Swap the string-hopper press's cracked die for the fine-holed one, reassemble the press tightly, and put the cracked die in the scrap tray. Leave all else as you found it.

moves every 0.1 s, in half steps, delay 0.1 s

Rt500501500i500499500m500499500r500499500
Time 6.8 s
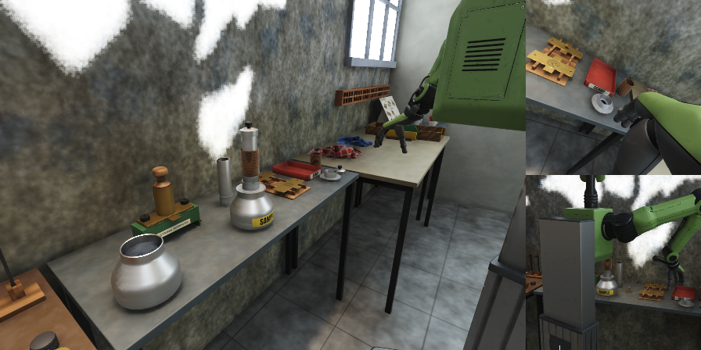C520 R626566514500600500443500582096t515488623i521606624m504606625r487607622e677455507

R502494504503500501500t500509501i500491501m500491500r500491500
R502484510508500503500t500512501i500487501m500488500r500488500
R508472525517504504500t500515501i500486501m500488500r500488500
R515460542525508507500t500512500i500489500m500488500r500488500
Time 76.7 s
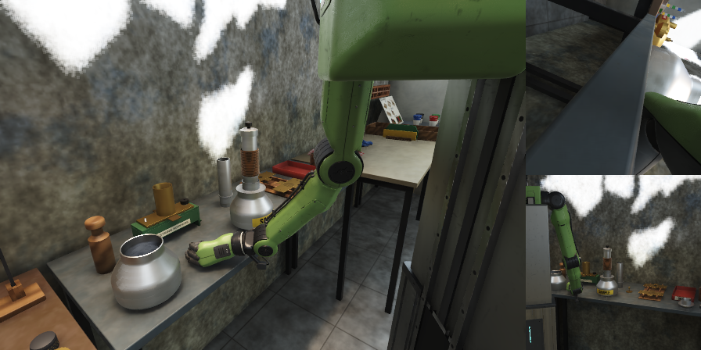C520 R453616420429526565432499427012t516528624i515566626m506544567r490541560e543541393

hold
hold
Rt500502500i500497500
Rt500501500i500500501
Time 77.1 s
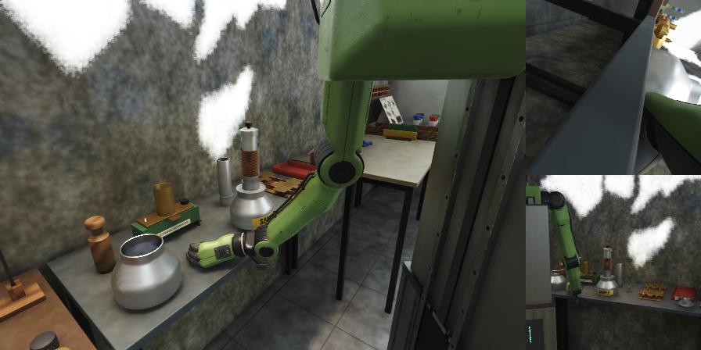C520 R453616419429526565432499426012t516528624i515566626m506544567r490541560e543542393

Rt500498500i500502500
Rt500497500i500503499
Rt500496500i500504499
Rt500492500i500508500m500500502r500500502
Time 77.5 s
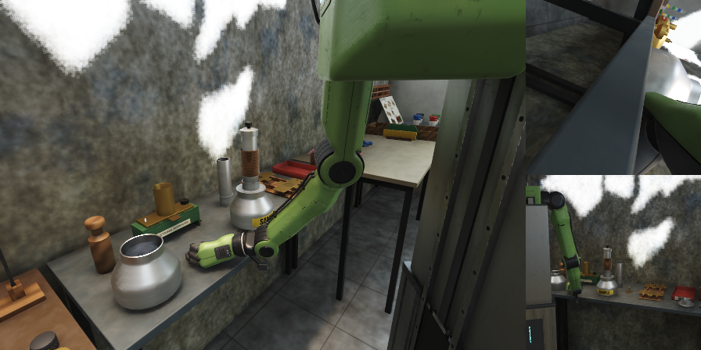C520 R453616419429526565432499426015t516526624i515568626m506544568r490541560e543542393

Rt500492500i500507500m500499503r500499504
Rt500493500m500499504r500499504
Rm500500504r500499503
Rt499499500m500501503r500500502
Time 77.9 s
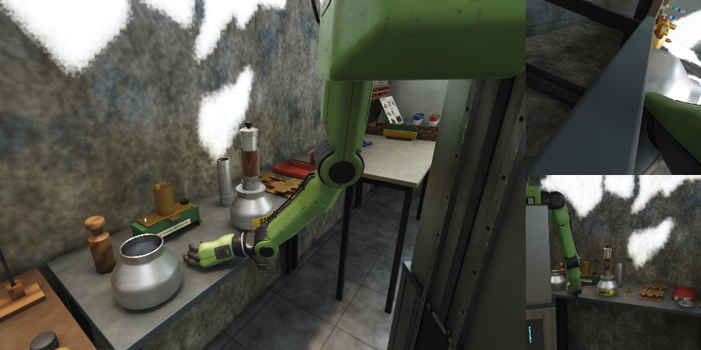C520 R453616419429526565432499426027t515518624i515576625m506543571r490540564e543542393

R500498500m500501502
R500496500r500500501
R500496500m500500501
R500496500500500500500
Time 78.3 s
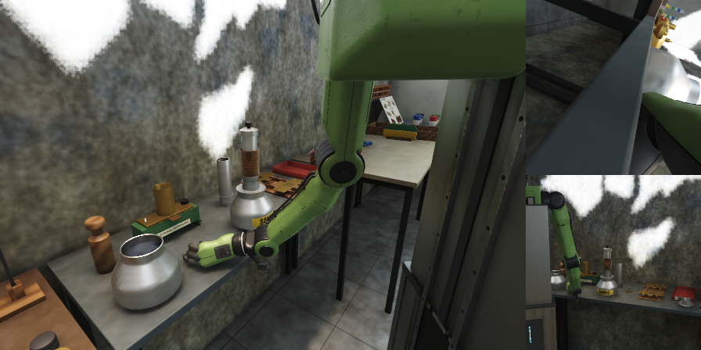C520 R453615419429526565432499426028t515517624i515576625m506544574r490540566e544541393

hold
hold
hold
R500496500t500501500i500499500
R500490500
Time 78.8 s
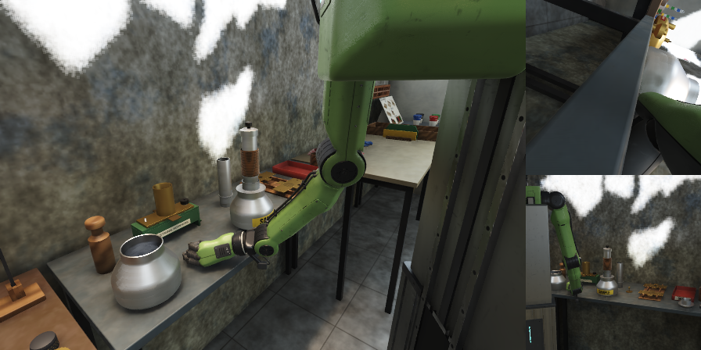C520 R453615419429526565432499426028t515517624i515576625m506544574r490540566e544541393

R500478500499498498500
R499466503501498497500
R494442516502496496500
R488420532502496492500
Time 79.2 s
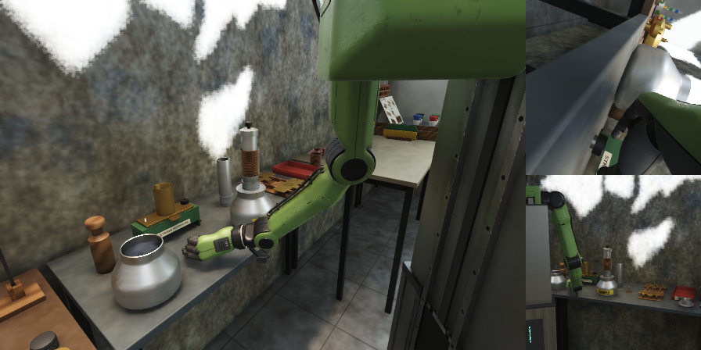C520 R453607421428527564434501425027t515518624i515576625m506544574r490540566e552540396

R482402538501496487500
R479392538501498483500
R480394528492502481500
R485400517485508481500
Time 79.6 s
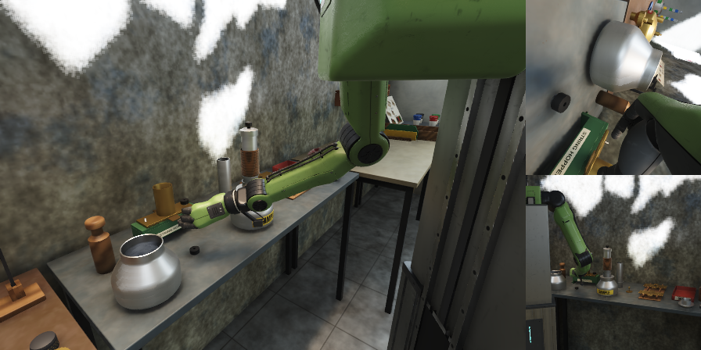C520 R450589427430534563435508424027t515518624i515576625m506544574r490540566e561534407

R491416511478518481500
R494430509472526483500
R496452512468532485500
R497470517467534490500
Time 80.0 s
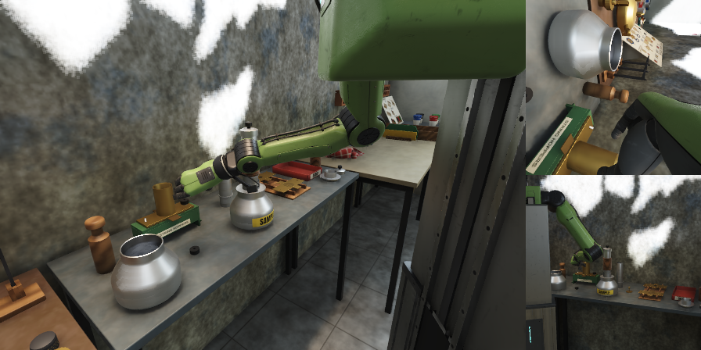C520 R449573430445554564426504433027t515518624i515576625m506544574r490540566e563526420

R494484520467536493500
R494492523468538495500
R492498524468538499500
R490502525469538501500
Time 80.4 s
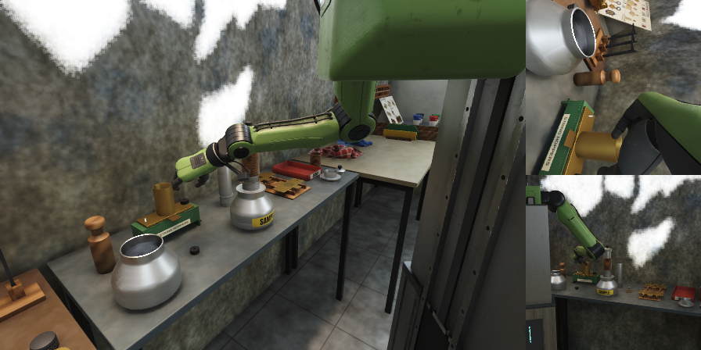C520 R449571435467573560409493458027t515518624i515576625m506544574r490540566e558524425

R489506524469540501500
R488508525471540503500
R488508525472540504500
R488506525472540504500
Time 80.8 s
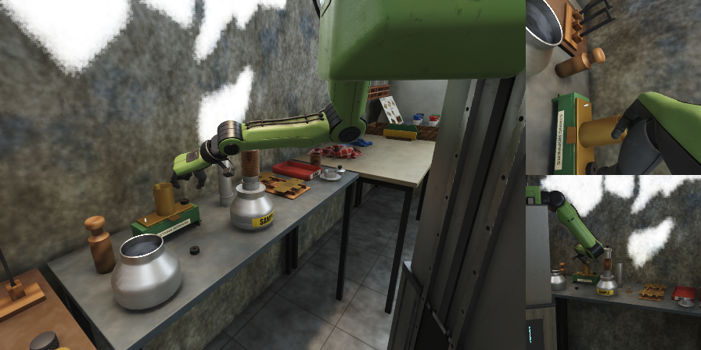C520 R448573439480583551402486484027t515518624i515576625m506544574r490540566e554525425

R488506525471540507500
R488504525472540509500
R488502525474540508500
R489500524474540508500
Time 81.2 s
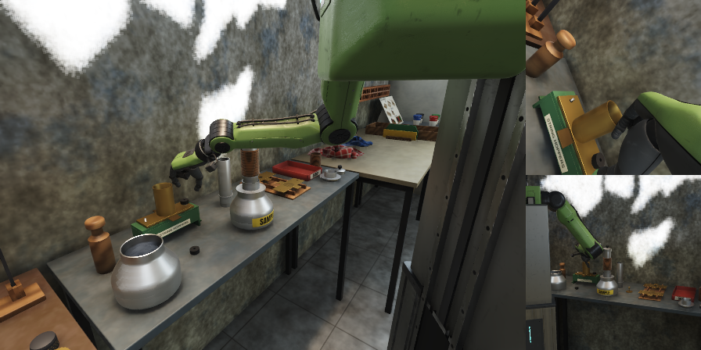C520 R446574444489592538403481516027t515518624i515576625m506544574r490540566e549526425

R488500525475542509500
R488500525475542509500
R487500523476542511500
R488500522477542513500
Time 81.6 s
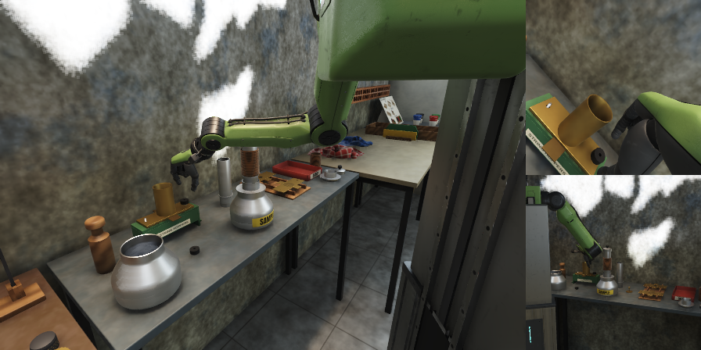C520 R443575448491597523414481548027t515518624i515576625m506544574r490540566e543527425

R489500524477542513500
R489500524479542512500
R488502525479542512500
R489504524480542513500
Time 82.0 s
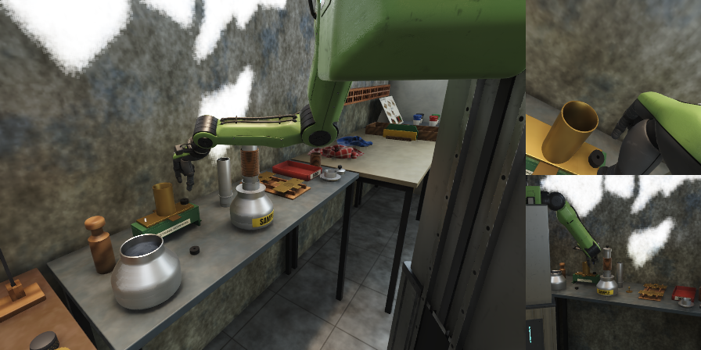C520 R441575452488599510435485574027t515518624i515576625m506544574r490540566e538527425

R489506524480542513500
R490512525480542513500
R493518522483536514500
R495522518486528512500
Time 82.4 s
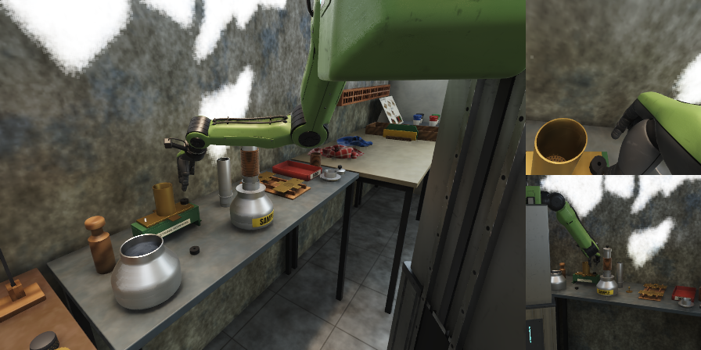C520 R438578457479598500462492592027t515518624i515576625m506544574r490540566e532528424

R498526511490518507500
R500528507493510504500
R499518503
R501506502
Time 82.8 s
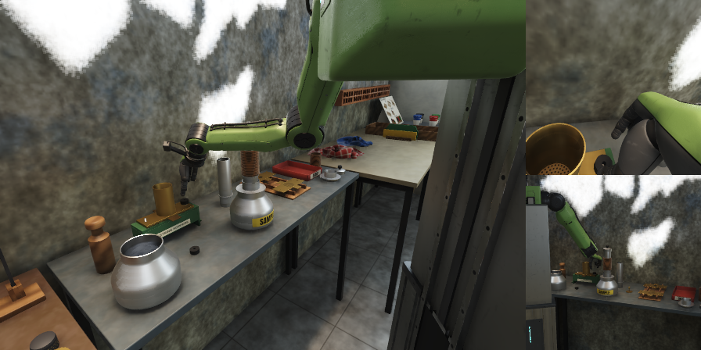C520 R437583459474597496473497596027t515518624i515576625m506544574r490540566e530528423

hold
hold
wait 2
R499510498499500496500
R499522498499498491500
